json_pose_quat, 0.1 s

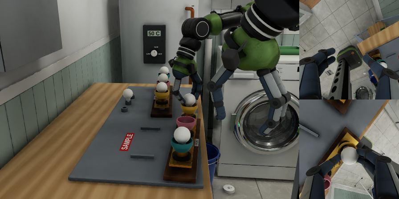R 367 -28 131, -16 -14 -98, -73 -65 21, 34, tips 0 -27 145, 12 25 146, -12 24 146. L 277 485 271, 0 0 -100, 81 -59 0, 67, tips 0 43 145, 12 -42 147, -12 -41 147. Base. Camera 373 971 470, 12 -94 -33, -99 -13 -1
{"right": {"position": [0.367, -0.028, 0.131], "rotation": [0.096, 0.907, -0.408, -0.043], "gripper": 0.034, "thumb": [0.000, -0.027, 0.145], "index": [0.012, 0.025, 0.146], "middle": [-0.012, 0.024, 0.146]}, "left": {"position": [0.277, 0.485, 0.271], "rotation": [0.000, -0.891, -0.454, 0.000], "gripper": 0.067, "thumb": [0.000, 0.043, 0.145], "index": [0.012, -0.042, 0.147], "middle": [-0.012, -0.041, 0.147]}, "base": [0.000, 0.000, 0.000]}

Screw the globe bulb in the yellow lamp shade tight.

{"right": {"position": [0.366, -0.029, 0.131], "rotation": [0.097, 0.907, -0.407, -0.042], "gripper": 0.033, "middle": [-0.012, 0.025, 0.146]}, "left": {"gripper": 0.068, "middle": [-0.012, -0.042, 0.147]}}
